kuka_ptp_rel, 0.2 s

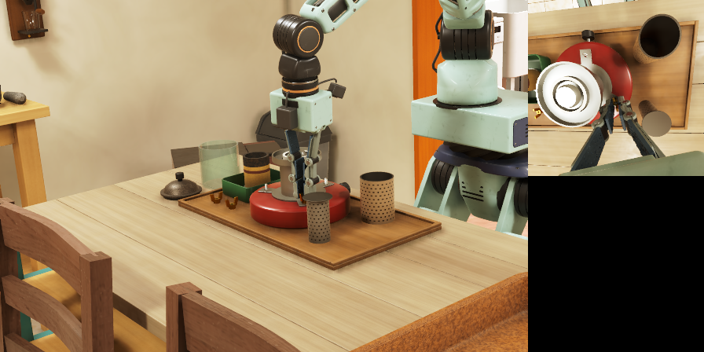R joints -33 44 -36 88 23 60 160, 562 63 81, -6 -8 -99, -20 98 -7, 11. Torso joints 349. Base. Camera 1494 1187 547, -57 -77 -29, -79 61 -7

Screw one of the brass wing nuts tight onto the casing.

PTP_REL {A1 -0.20, A2 -0.96, A3 -0.02, A4 -0.56, A5 -0.84, A6 1.12, A7 -1.05}
